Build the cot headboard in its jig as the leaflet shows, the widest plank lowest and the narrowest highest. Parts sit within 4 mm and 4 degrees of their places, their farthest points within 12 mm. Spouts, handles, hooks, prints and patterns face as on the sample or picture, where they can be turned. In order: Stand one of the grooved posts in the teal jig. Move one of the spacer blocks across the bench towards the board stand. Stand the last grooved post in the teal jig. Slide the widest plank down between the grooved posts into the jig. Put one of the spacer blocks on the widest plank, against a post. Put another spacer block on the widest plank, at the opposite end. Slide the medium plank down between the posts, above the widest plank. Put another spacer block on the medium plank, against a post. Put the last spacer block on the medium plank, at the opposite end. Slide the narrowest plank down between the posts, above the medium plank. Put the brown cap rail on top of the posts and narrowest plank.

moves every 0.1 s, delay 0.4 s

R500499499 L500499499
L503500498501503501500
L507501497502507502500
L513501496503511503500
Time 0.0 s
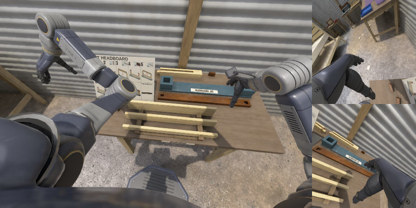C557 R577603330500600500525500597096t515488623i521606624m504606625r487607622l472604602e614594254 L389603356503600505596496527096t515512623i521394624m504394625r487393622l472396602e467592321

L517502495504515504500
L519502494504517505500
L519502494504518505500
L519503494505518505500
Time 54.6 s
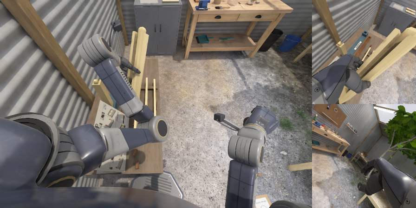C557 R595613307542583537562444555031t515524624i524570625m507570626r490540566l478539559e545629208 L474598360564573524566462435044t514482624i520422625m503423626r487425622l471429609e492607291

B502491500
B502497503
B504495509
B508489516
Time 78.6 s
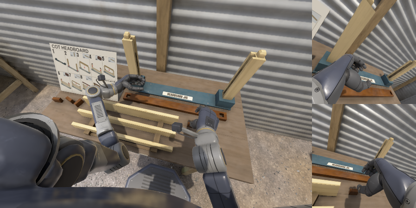C557 R536622312489589544549466580040t515519624i521574625m504575625r488575622l472577609e557630210 L477626357595528490489503401040t515481625i521426626m504426626r487425621l473423609e458632267

R457517523500488510500 L451509499508502517500
R459516524501488510500 L450509501508501517500
R465515523501490510500 L454507501508501516500
R471514520500492508500 L461506501507501513500
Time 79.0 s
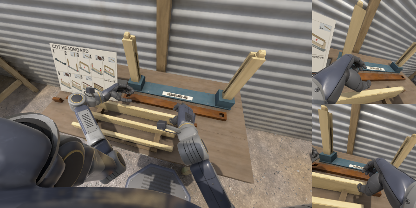C557 R517627318470586541540472587038t515521624i521574625m504574625r488575622l472577609e557631216 L463631347587549493485511402040t515481625i521426626m504426626r487425621l473423609e456632266

R480510515500494506500 L472505501505501510500e493494518
R487506510501496504500 L482503500503501507500e495496512
R495502505501498502500 L492500500
hold
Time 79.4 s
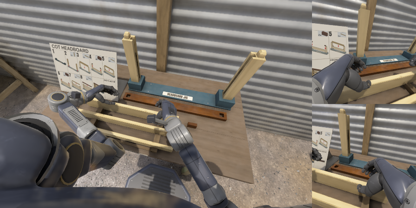C557 R496635329450580534528478593040t515520624i521574625m504575625r488575622l472577609e556633229 L439636347570571500479520404040t515481625i521426626m504426626r487425621l473423609e452629279

L501499499
R501500499
hold
hold
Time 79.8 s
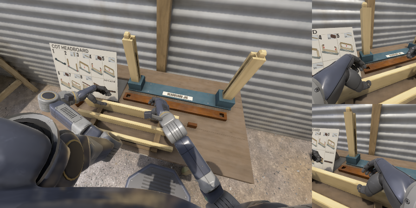C557 R491637333445577531524479595040t515520624i521574625m504575625r488575622l472577609e556633231 L432637348564577502476522405040t515481625i521426626m504426626r487425621l473423609e450628282

L501499499
L502499499
hold
hold
hold
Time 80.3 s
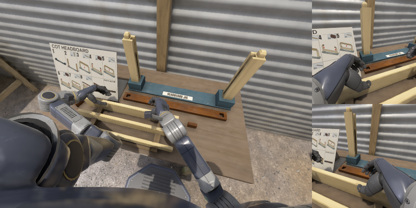C557 R491637333444577531524478595040t515520624i521574625m504575625r488575622l472577609e556633232 L432637348564577502476522405040t515481625i521426626m504426626r487425621l473423609e450628282

R501505499 L500505499
R501511498 L500511499
R500515498 L500515498
R500517498t500504500i500496500m500495500r500496500l500496500 L500517498t500495500i500505500m500505500r500504500l500504500
R500517498t500511500i500488500m500488500r500488500l500488500 L501517499500500501500t500487500i500512500m500512500r500511500l500512500
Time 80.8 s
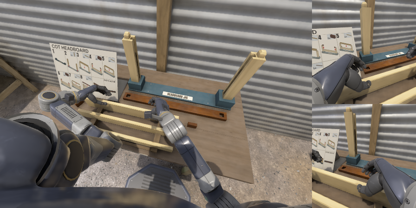C557 R491637333444577531524478595040t515520624i521574625m504575625r488575622l472577609e556633232 L432638348564577502476522405040t515481625i521426626m504426626r487425621l473423609e451628282

R501516499t500511500i500488500m500488500r500488500l500488500 L501516499t500487500i500512500m500513500r500511500l500512500
R501512499t500510500i500488500m500487500r500488500l500488500 L501512499t500488500i500513500m500512500r500511500l500512500
R501508498t500509500i500495500m500494500r500494500l500494500 L500508499t500495498i500504499m500501499r500507500l500506500
R500504498t500498500i500499499m500499499r500494500l500494500 Lt502478491i499511495m500503497
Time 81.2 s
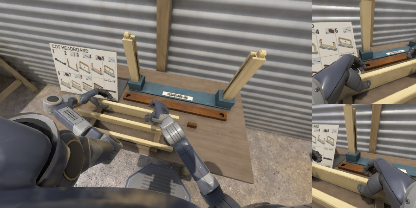C557 R491645333445577531524478595035t515522624i521572625m504572626r488572622l472575609e556633229 L432645348564577502476522405035t515478625i521429626m504429626r487427621l473426609e451629280

Rt501517493i499488495m500495496 Lt504461479i499520490m500508495
Rt504536481i499477490m501489494r500494498 L500500499t506454471i499527487m500513494r500501500
Rt507547470i499471486m501486493r501491496 Li498527487m501513494r501508497
Rt506545471m501486493 Lt506455471i498530485m501515493l500503500
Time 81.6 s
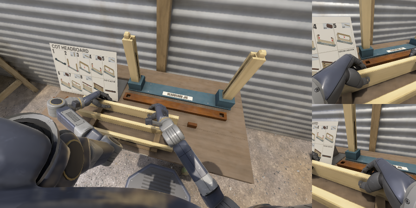C557 R491649333444577532524478595015t515531625i521562626m504560626r488559622l472560609e556633227 L432650348564577501476521405014t516468624i521438625m504439625r487441621l473439609e451629279

R500497499t506545471i497469485m501484493l501496499 L500498500i499531485r501509497
R501489499 L501489500t505455471
R501479499r501491496 L501479499l501503499
R500473499 L501473499
